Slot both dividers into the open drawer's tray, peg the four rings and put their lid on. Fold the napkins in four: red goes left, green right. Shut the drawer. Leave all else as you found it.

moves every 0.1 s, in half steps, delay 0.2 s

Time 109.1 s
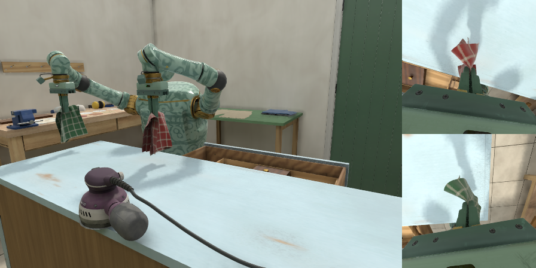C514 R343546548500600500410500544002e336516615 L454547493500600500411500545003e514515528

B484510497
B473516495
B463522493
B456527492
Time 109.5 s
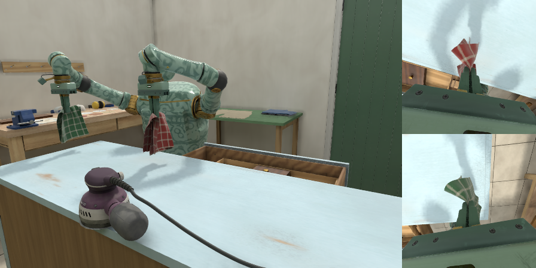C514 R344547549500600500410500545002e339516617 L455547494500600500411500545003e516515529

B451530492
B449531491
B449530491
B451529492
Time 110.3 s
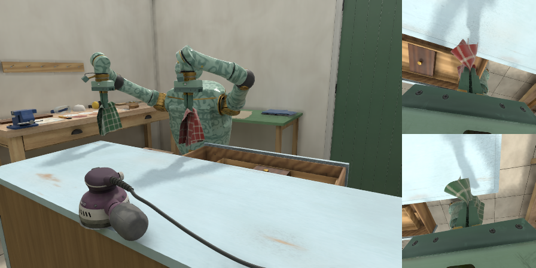C514 R378546578500600500413500549002e376516647 L486547518500600499413500549003e549515551

hold
B498505499
B498510499
B497516498
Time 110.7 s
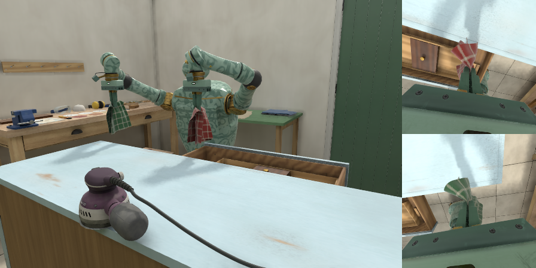C514 R387546585500600500413500550002e384516652 L494547524500600499413500550003e556515555

L504498500500500500500 B496522498
B494527498
B493532497
L503498503 B492538496
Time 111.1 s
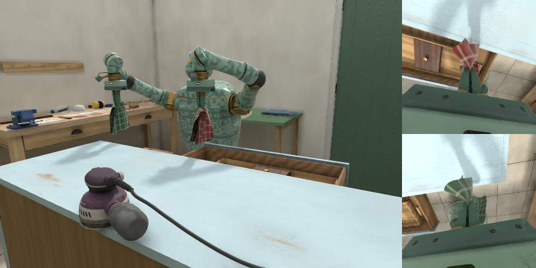C514 R393546584500600500413500550002e390516651 L500547522500600499414500550003e561515553

B491543496
B490548496
B489552496
B488554495
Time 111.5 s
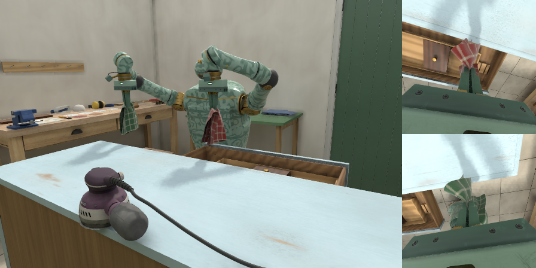C514 R407546580500600500414500551002e405516647 L513547517500600500414500551003e575515547

B487557495
B487560495
B487562495
B487562494
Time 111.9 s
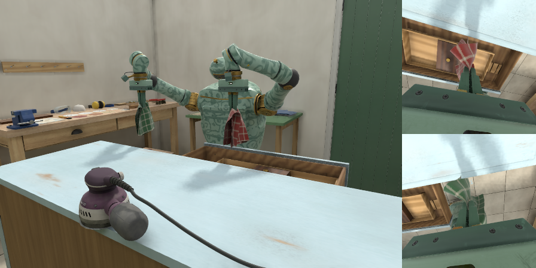C514 R428546575500600500415500552002e427516642 L533547510500600500415500553003e596515539

B486562494
B486562494
B487562495
B487561495
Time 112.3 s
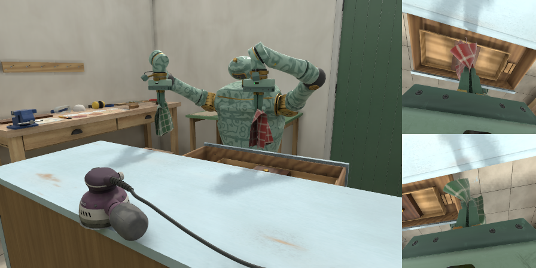C514 R452546567500600500416500554002e452516635 L557547501500600500416500554003e619515529

B487559495
B488555495
B489553495
B489550495
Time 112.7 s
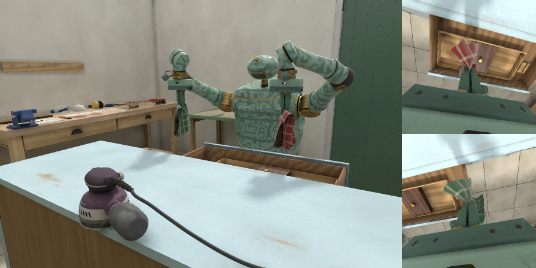C514 R476546560500600500416500555002e477516627 L580547492500600500417500555003e642515520

B490546496
B491541497
B492536497
B493531497
